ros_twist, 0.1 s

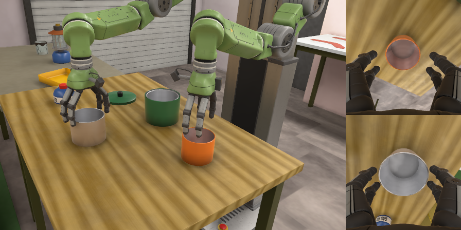R 649 -84 90, 0 0 -100, 98 20 0, 107, tips 18 -62 147, 18 61 147, -18 61 147, -18 -61 147. L 439 197 120, 0 0 -100, -88 -47 0, 106, tips 19 61 146, 18 -61 146, -18 -61 147, -18 61 147. Camera 970 698 490, -59 -68 -44, -77 64 4

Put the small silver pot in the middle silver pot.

right_twist: {linear: {x: -0.002, y: 0.003, z: -0.005}, angular: {x: 0.00, y: 0.00, z: 0.00}}
right_gripper: {position: 0.082}
right_thumb: {thumb_x: 0.000, thumb_y: 0.014, thumb_z: 0.000}
right_index: {index_x: 0.000, index_y: 0.000, index_z: 0.000}
right_middle: {middle_x: 0.000, middle_y: 0.000, middle_z: 0.000}
right_ring: {ring_x: 0.000, ring_y: 0.000, ring_z: 0.000}
left_twist: {linear: {x: 0.000, y: 0.000, z: 0.000}, angular: {x: 0.00, y: 0.00, z: 0.00}}
left_gripper: {position: 0.106}
left_thumb: {thumb_x: 0.000, thumb_y: 0.000, thumb_z: 0.000}
left_index: {index_x: 0.000, index_y: 0.000, index_z: 0.000}
left_middle: {middle_x: 0.000, middle_y: 0.000, middle_z: 0.000}
left_ring: {ring_x: 0.000, ring_y: 0.000, ring_z: 0.000}
